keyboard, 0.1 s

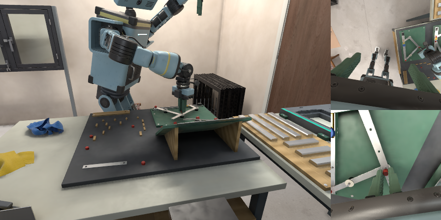R 86 373 924, -1 100 0, 66 0 -75, 13. L 199 -111 1243, 0 100 0, -22 0 -97, 110. Base. Camera 445, 0 38 93, 100 0 0

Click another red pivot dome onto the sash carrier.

R> f2 e4 x12
